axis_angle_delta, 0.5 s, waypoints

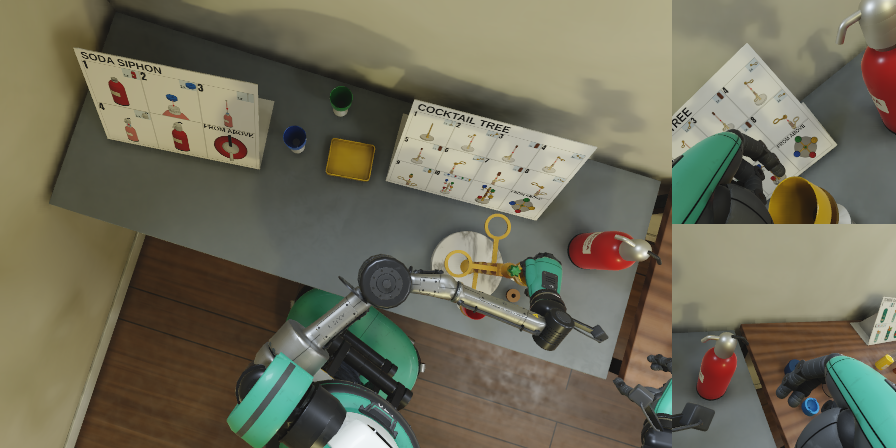R 461 -301 452, 8 16 -98, 90 -43 0, 58, tips 15 11 124, 24 83 125, 6 84 125, -10 40 66, -21 39 59. L 535 -116 234, -1 2 -100, -94 -34 0, 44, tips 15 -7 125, 15 -86 126, 7 -44 65, -10 -42 57, -22 -41 52. Base. Camera 293 271 1414, 5 3 -100, 61 -79 1

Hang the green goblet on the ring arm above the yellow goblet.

right position: 0.0 0.0 0.0; gripper: 5.8; thumb: 0.0 0.0 0.0; index: 0.0 0.0 0.0; middle: 0.0 0.0 0.0; ring: 0.0 0.0 0.0; little: -0.1 0.0 0.0
left position: 5.9 5.1 9.8; rotation: -0.06 -0.03 1.00 10.6; gripper: 5.1; thumb: 0.0 0.5 0.0; index: 0.0 -0.6 0.0; middle: 0.0 0.1 0.9; ring: 0.0 0.1 0.7; little: 0.1 0.3 0.6
